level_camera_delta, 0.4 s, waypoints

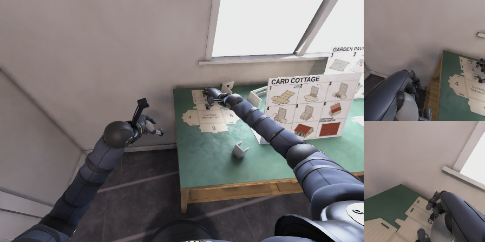R 129 543 627, -35 88 32, -17 -39 90, 28, tips 17 17 107, 16 76 108, 6 43 74, -10 40 66, -22 39 60. L -94 461 371, 63 73 27, 55 -18 -81, 28, tips 17 -17 106, 16 -76 108, 6 -43 74, -10 -40 66, -22 -39 59. Base. Head -10 49. Camera 589, 0 75 66, 100 0 0

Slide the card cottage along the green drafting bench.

R500503500500500500499t500500500i500499499m500500500r500500500l501500500 L509519521516490528499t500500500i500501499m500500500r500500501l500500501 B500500500
